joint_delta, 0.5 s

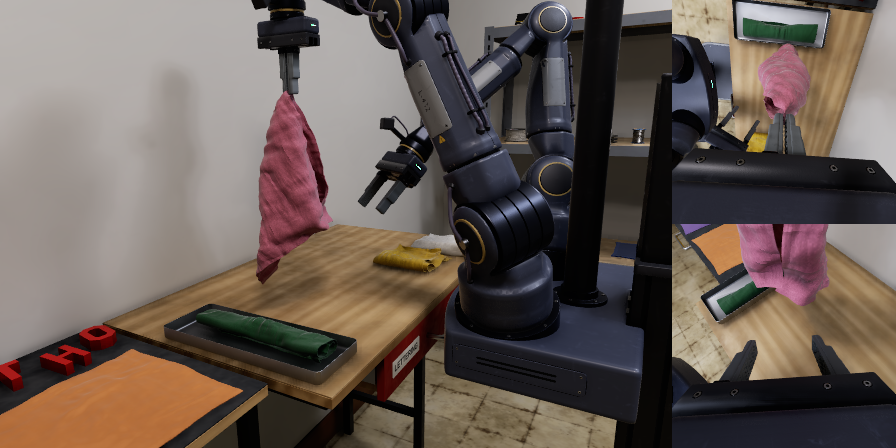R joints -19 9 11 130 9 12 -40, 372 9 1011, 39 57 -72, 83 -56 1, 70. L joints -35 32 -18 41 -11 114 106, 483 129 1249, 0 0 -100, 100 2 0, 2. Torso joints 488. Base. Camera -111 920 1219, 52 -82 -24, -85 -53 -3

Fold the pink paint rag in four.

R501502502506497482493500 L499501498500501500512501 B500500500
